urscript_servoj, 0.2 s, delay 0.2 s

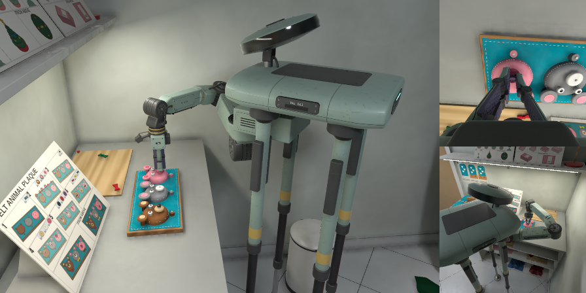R joints 49 103 -75 131 -70 93 42, 547 114 72, 0 0 -100, -67 74 0, 11. Torso joints 600. Base. Camera -307 1060 752, 47 -77 -43, -85 -52 1
servoj([0.8539, 1.8008, -1.3010, 2.2912, -1.2200, 1.6171, 0.7385])
rq_move(233)
set_torso([0.600])
set_base([0.000, 0.000, 0.0000])

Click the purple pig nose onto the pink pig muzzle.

servoj([0.8532, 1.8001, -1.3031, 2.2906, -1.2214, 1.6164, 0.7382])
rq_move(201)
set_base([0.000, 0.000, 0.0001])
